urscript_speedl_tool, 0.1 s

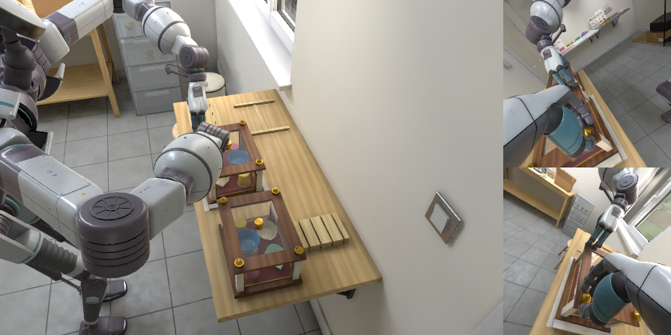R -128 898 919, 2 100 0, -5 0 100, 24, tips 21 35 153, 34 80 154, 9 80 154. L -192 896 1142, -1 100 0, -24 0 97, 23, tips 21 -36 153, 34 -79 154, 9 -79 154. Base. Camera 1067, 1 70 72, 100 -1 0

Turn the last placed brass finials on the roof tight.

speedl(in_tool([0.002, 0.000, -0.004, -0.01, 0.01, -0.98]), a=5) # right
rq_move(203) # right
set_thumb([0.000, 0.000, 0.000]) # right
set_index([0.000, 0.000, 0.000]) # right
set_middle([0.000, 0.000, 0.000]) # right
speedl(in_tool([0.005, 0.000, 0.003, 0.00, -0.01, -1.04]), a=5) # left
rq_move(207) # left
set_thumb([0.000, 0.000, 0.000]) # left
set_index([0.000, 0.000, 0.000]) # left
set_middle([0.000, 0.000, 0.000]) # left
set_base([0.000, 0.000, 0.00])
